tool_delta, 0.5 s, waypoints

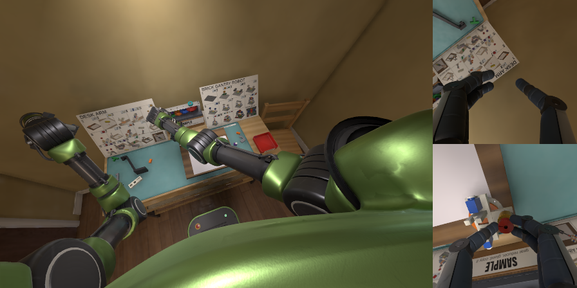R -224 772 481, 0 100 0, -99 0 -13, 18, tips 0 -18 145, 12 16 146, -12 17 145. L -616 469 353, -40 75 53, -83 -54 13, 36, tips 0 27 145, 12 -26 146, -12 -26 146. Base. Camera 891, 0 87 50, 100 0 0

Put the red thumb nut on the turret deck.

R501499498500500388509t500495500i500505500m500503500 L500500499500500500501t500499500i500500500m500500500 B500500500
